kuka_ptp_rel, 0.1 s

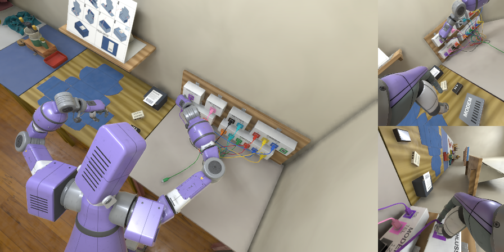R joints 121 43 -90 82 71 -33 -41, 731 -163 232, 75 -23 -62, 29 96 0, 0, tips 17 36 123, 19 53 124, 6 43 65, -10 42 58. L joints 84 59 -22 122 82 -94 15, 458 220 264, 0 -1 -100, -82 57 -1, 15, tips 15 -25 124, 15 -68 125, 6 -43 75, -10 -40 67. Torso joints 387. Base. Camera -29 -278 1251, 51 5 -86, 27 -96 10

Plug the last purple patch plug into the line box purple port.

R: SET_middle({middle_x 0.0, middle_y 1.0, middle_z -0.7})
L: GRIP(15.7)
